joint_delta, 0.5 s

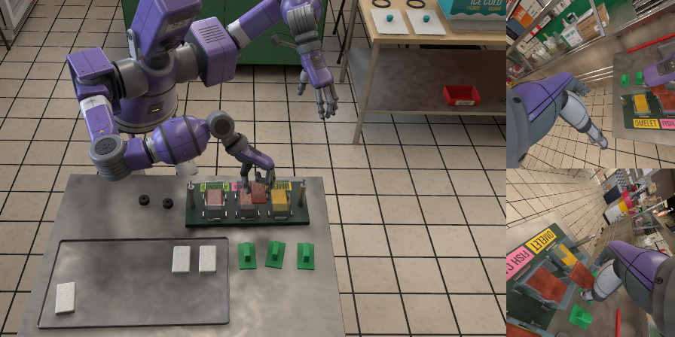R joints 122 15 -78 96 61 -71 12, 566 94 950, 32 -17 -93, 45 89 0, 25, tips 15 18 124, 15 72 125, 6 44 69, -10 41 61. L joints 20 123 39 105 107 -70 35, 500 294 1132, 0 0 -100, -100 0 0, 96, tips 15 12 123, 21 -106 124, 4 -106 125, -13 -107 122. Torso joints 315. Base. Camera 1419 -445 2019, -61 37 -70, 50 87 3

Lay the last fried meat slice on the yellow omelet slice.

R492375479399455511531485t500503500i500497500m500499501r500500501 L500500500501500501501500 B500500500
